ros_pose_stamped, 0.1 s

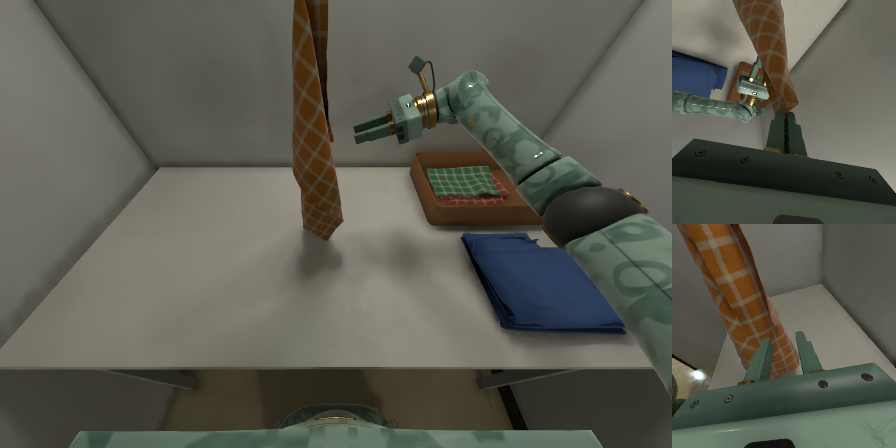R 628 -53 314, 3 94 -34, 100 -3 0, 33. L 575 35 569, 46 -38 -80, 87 38 32, 3. Base. Head 0 49. Camera 152 0 553, 66 0 -75, 0 -100 0
right_pose: {position: {x: 0.6284, y: -0.0534, z: 0.3136}, orientation: {x: -0.588, y: -0.569, z: -0.412, w: 0.400}}
right_gripper: {position: 0.0329}
left_pose: {position: {x: 0.5752, y: 0.0350, z: 0.5687}, orientation: {x: 0.556, y: 0.770, z: -0.021, w: 0.312}}
left_gripper: {position: 0.0026}
base: {forward: 0.0000, left: 0.0000, turn_left: 0.000}
head: {pan: -0.001, tilt: 0.850}

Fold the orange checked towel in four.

right_pose: {position: {x: 0.6280, y: -0.0475, z: 0.3138}, orientation: {x: -0.589, y: -0.565, z: -0.416, w: 0.401}}
left_pose: {position: {x: 0.5749, y: 0.0349, z: 0.5689}, orientation: {x: 0.556, y: 0.770, z: -0.021, w: 0.313}}
left_gripper: {position: 0.0057}
base: {forward: 0.0001, left: 0.0001, turn_left: 0.000}
